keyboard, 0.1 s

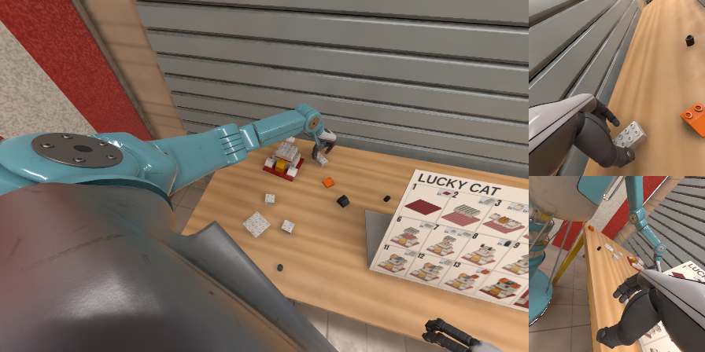R 355 508 -45, -10 98 14, -57 -17 81, 60, tips 15 10 125, 21 84 126, 4 85 125. L 225 548 538, 0 100 1, -87 0 -49, 29, tips 15 -16 124, 15 -77 125, 6 -44 75. Base. Head 45 52. Camera 588, 0 79 61, 100 0 0

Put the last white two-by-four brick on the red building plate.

L> f5 x1
